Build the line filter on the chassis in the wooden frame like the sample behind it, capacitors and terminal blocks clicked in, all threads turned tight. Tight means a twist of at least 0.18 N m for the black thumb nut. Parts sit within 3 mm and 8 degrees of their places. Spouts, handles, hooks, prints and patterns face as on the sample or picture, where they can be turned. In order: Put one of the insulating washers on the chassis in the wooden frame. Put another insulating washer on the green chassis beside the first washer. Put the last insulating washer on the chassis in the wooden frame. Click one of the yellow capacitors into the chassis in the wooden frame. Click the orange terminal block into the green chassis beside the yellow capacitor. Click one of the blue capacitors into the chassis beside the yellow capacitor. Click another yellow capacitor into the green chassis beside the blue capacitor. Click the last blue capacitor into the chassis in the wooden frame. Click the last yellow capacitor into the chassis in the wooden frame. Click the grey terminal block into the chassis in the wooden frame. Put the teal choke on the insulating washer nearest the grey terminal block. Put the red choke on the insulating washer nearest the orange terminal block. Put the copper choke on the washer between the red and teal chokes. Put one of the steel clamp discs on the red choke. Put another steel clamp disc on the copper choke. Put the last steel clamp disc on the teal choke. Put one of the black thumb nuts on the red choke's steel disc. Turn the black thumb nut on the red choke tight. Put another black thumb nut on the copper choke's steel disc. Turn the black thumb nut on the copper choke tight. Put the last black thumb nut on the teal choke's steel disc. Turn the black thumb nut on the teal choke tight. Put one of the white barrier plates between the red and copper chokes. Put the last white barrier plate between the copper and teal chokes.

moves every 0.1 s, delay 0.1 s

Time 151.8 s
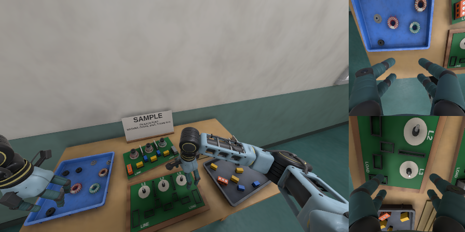C536 R515629319500600500454500589085t519450632i519551632m481550631r481449632e588586299 L407603286500600500598500518045t519530631i519470631m481470631r481531631e373555218

R540496502500463500500t500510500i500489500m500489500r500511500
R542499502500462500500t500511500i500489500m500489500r500511500
R542500502500462500500t500511500i500489500m500488500r500511500
R542500502499462499500t500512500i500489500m500488500r500511500
R542499503500461499500t500513499i500488499m500488499r500512499
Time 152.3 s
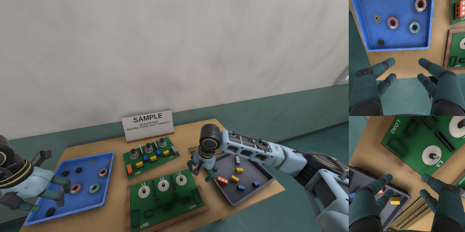C536 R532627320499600501414499551053t519466632i519535632m481534631r481465632e603579291 L407603286500600500598500518045t519530631i519470631m481470631r481531631e373555218

R542499503500461499500t500502499i500497499m500498499r500503499
R542500502500461499500t500507498i500489497m500489497r500511497
R542500502500461499500t500503500i500495500m500496500r500505500
R542500502500462500500
R540499502500463500500t500502500i500497500m500498500r500503500
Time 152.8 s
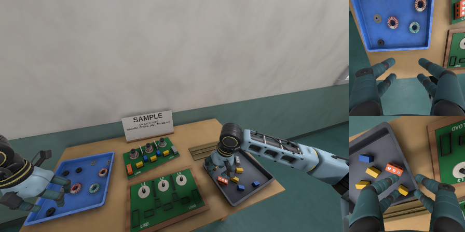C536 R551627322500600500400500494028t519478630i519522630m481521630r481478630e615571279 L407603286500600500598500518045t519530631i519470631m481470631r481531631e373555218

R537500502500465499500t500511497i500484495m500484495r500516495
R532503501500470499500t500504499i500494499m500494499r500506499
R526507501500476499500t500498501i500503501m500503501r500497501
R518510500500483500500t500494502m500508503
R512511500500489500500
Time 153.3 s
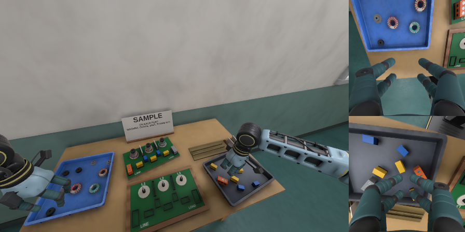C536 R566628323500600500415500447015t519483630i519514629m481514629r481485629e621564270 L407603286500600500598500518045t519530631i519470631m481470631r481531631e373555218

Ri500503501
R503503499
hold
R500500499
hold
hold
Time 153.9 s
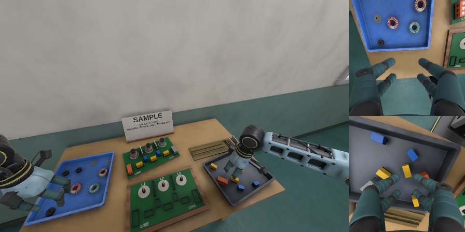C536 R569631323500600500421500439025t519480631i519521631m481520631r481479631e621563268 L407603286500600500598500518045t519530631i519470631m481470631r481531631e373555218

hold
hold
R499500499
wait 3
R501506499
R501512499
R501516498500499500500
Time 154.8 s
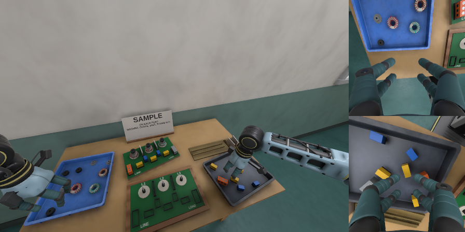C536 R569632323500600500421500439025t519480631i519521631m481520631r481479631e621564268 L407603286500600500598500518045t519530631i519470631m481470631r481531631e373555218

R501516498
R500513499
R500510499
R500507499
R500504499
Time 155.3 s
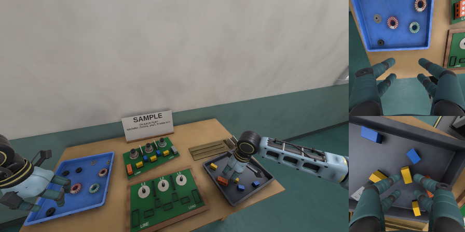C536 R569638323500600500421500438025t519479631i519521631m481520631r481479631e621565269 L407603286500600500598500518045t519530631i519470631m481470631r481531631e373555218

R500502499
hold
hold
Rt500505500i500495500m500495500r500504500
hold
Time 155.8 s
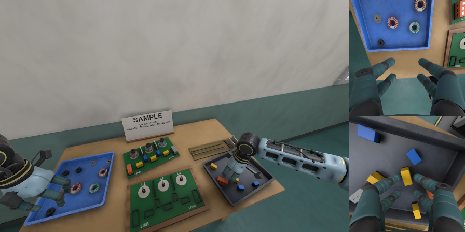C536 R569640323500600500421500438025t519480631i519521631m481520631r481479631e621566269 L407603286500600500598500518045t519530631i519470631m481470631r481531631e373555218

Rt500505500i500495500m500495500r500504500
Rt500505500i500495500m500495500r500504500
Rt500505500i500495500m500495500r500504500
Rt500501500i500499500m500495500r500504500
Rt500499500m500495500r500504501
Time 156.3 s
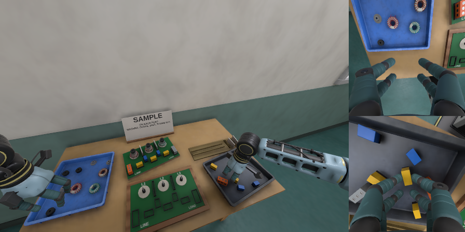C536 R569639323500600500421500438013t519486632i519515632m481513631r481486631e621566269 L407603286500600500598500518045t519530631i519470631m481470631r481531631e373555218

Ri500500499m500495500r500504500
Rm500495500r500505500
Rm500495500r500505500
Rr500505500
Rr500505500
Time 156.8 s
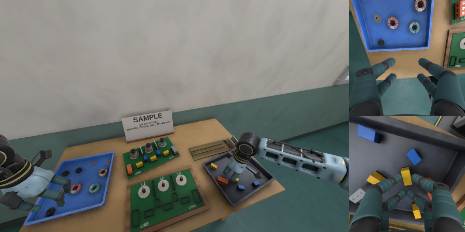C536 R569639323500600500421500438015t519485632i519516631m481506631r481491631e621566269 L407603286500600500598500518045t519530631i519470631m481470631r481531631e373555218

Rt500509497i500489496m500489495r500510495
Rt500517493i500477490m500478487r500521488
Rt500522489i500469483m500470479r500528480
Rt500520490
Rm500471480r500528481
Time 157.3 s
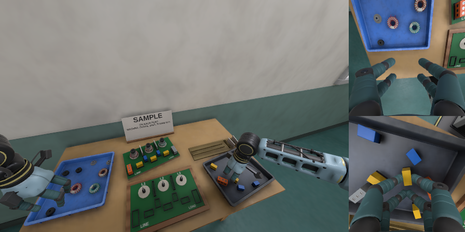C536 R569640323500600500421500438009t519488630i519514630m481504631r481494630e621566269 L407603286500600500598500518045t519530631i519470631m481470631r481531631e373555218

Ri500470483
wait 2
R500495499
R499489499
R495480498500499500500
R487474495500496500500
R474476489500492500500
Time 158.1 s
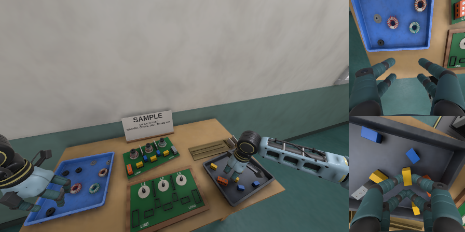C536 R569636323500600500421500438009t519488630i519514630m481504631r481495630e621565269 L407603286500600500598500518045t519530631i519470631m481470631r481531631e373555218

R462481485500488500500
R451489481500484500500e486513525
R444495479500482500500
R441499477500481500500
R440500476500481500500
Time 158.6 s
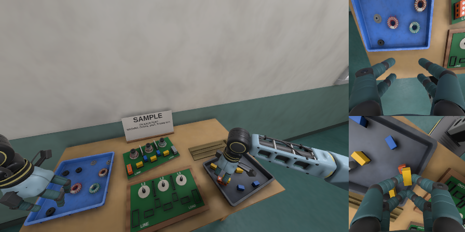C536 R552629316500600500434500425009t519488630i519514630m481504631r481495630e617569277 L407603286500600500598500518045t519530631i519470631m481470631r481531631e373555218

R440500476500481501500
R440499476500481501500
R440499477500481501500
R441499477500481500500
R441500477500481500500
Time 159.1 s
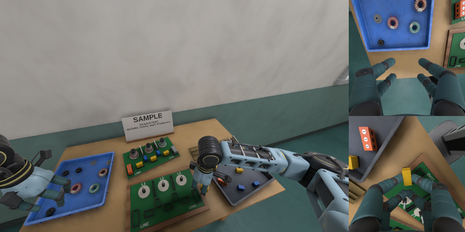C536 R525629306500600500459500409009t519488630i519514630m481504631r481495630e600580293 L407603286500600500598500518045t519530631i519470631m481470631r481531631e373555218

R441500477500481500500
R440499476500481501500
R440499476499481501500
R441499476500480501500e438495515
R442500477500481501500e439486513
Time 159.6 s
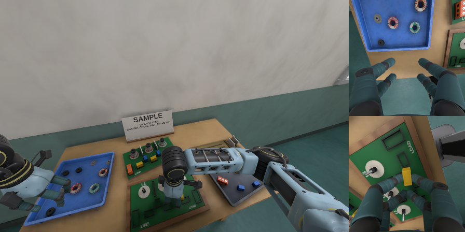C536 R498629297501600500487500401009t519488630i519514630m481504631r481495630e572587304 L407603286500600500598500518045t519530631i519470631m481470631r481531631e373555218

R445504479500482501500
R451509481500484501500
R463513485500488502500i500469482
R476514490500492502500 L502499499
R488510495
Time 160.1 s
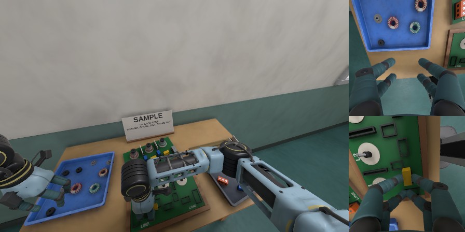C536 R475632288501600500514500401009t519488630i519514630m481504631r481495630e548584306 L408603286500600500598500518045t519530631i519470631m481470631r481531631e373555218

hold
hold
hold
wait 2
R502499499
hold
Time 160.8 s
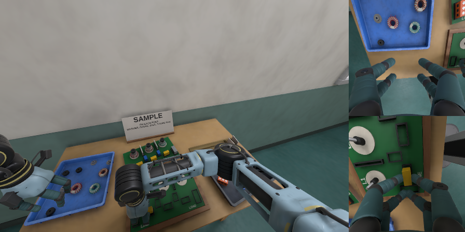C536 R471634287500600500517500401009t519488630i519514630m481504631r481495630e545585306 L408603286500600500598500518045t519530631i519470631m481470631r481531631e373555218

hold
hold
R501500499500499500500
R501502499
R501503499
R501503499
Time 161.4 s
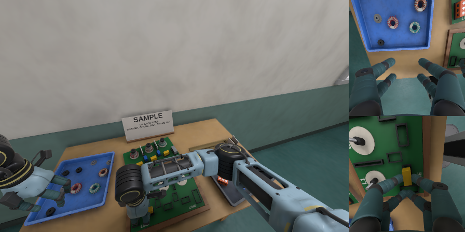C536 R472634287500600500518500402009t519488630i519514630m481504631r481495630e546585306 L408603286500600500598500518045t519530631i519470631m481470631r481531631e373555218

R501503499
R501503500
R501504500
R501504499
hold
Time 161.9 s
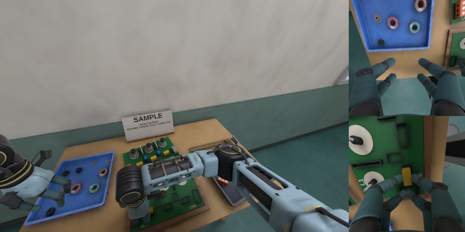C536 R472636287500600500518500402009t519488630i519514630m481504631r481495630e546585305 L408603286500600500598500518045t519530631i519470631m481470631r481531631e373555218

hold
hold
hold
R501502500t500526485i500460470m500462468r500536470
R501505500t500528483i500458467m500460465r500538467
R501507500m500460464
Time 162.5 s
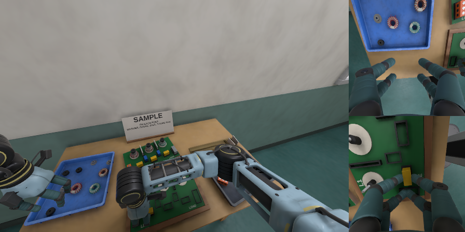C536 R472637287500600500518500402009t519488630i519513630m481504631r481495630e546586305 L408603286500600500598500518045t519530631i519470631m481470631r481531631e373555218

R501510500r500538466
R501512500
R501514500t500528482i500459469
R501515500
hold
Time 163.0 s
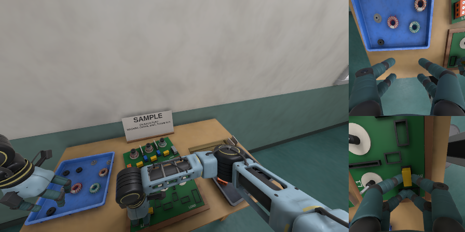C535 R471638287501600500518500402008t519489629i519513629m481504631r481495630e545586306 L407603286500600500598500518045t519530631i519470631m481470631r481531631e373555219

R501511500
R501507500
R501504500
R502501500
R502500500
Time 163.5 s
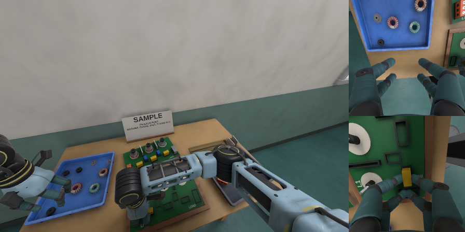C535 R471638287502600500518500402008t519489629i519513629m481504631r481495630e544586305 L407603286500600500598500518045t519530631i519470631m481470631r481531631e373555219

hold
R501501500
hold
hold
R501499500
R501498500
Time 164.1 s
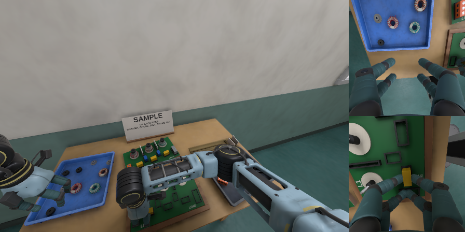C536 R471637287500600500518500402008t519489629i519513629m481504631r481495630e545586305 L408603286500600500598500518045t519530631i519470631m481470631r481531631e373555218

hold
hold
Rt500515493i500476488m500477485r500523486
Rt500499500i500499500m500501500r500501500
Rt500498500i500502500m500502500r500498500
Rt500497500i500503500m500503500r500497500
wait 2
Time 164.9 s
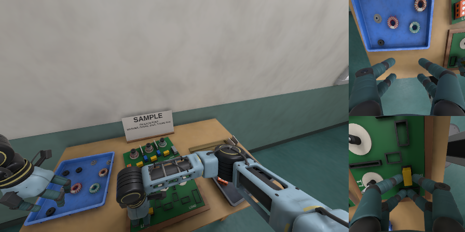C536 R472637287500600500518500402016t519485629i519517630m481508631r481492631e546586305 L408603286500600500598500518045t519530631i519470631m481470631r481531631e373555218

Rt500502500
hold
Rt500501500i500501500m500502500r500498500
hold
hold
Ri500498500
Ri500497500
hold
hold
Ri500498499
Ri500497499
hold
Ri500497499
Rt500500499
hold
Ri500496498
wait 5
Ri500496499
R501495499
R501488499
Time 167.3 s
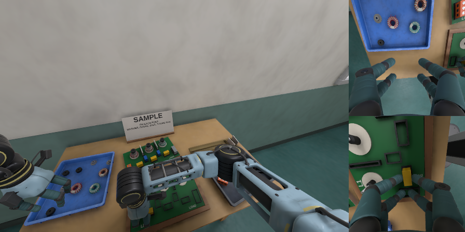C536 R472637287500600500518500402014t519486629i519516630m481510631r481489630e546586305 L408603286500600500598500518045t519530631i519470631m481470631r481531631e373555218

R501482500t500501500i500495498
R501479500
R504482500500503500500t500492501i500506500m500515500r500487500
R510489502500509500500t500490502i500511502r500486500
R521495506500521500500t500491502i500511503
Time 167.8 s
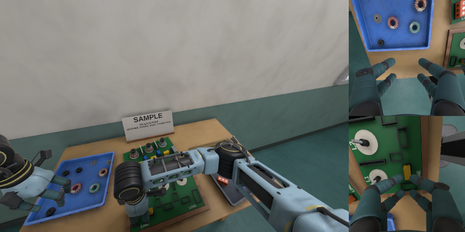C536 R472630287500600500516500401016t519482629i519515629m481516631r481484631e546583306 L408603286500600500598500518045t519530631i519470631m481470631r481531631e373555218

R534499512500535500500i500507502r500494500
R547500516500548500500t500498501i500504501
R556500519500557500500
R560500521500562499500t500499500e562499495
R562500521499564499500i500501500e564491492
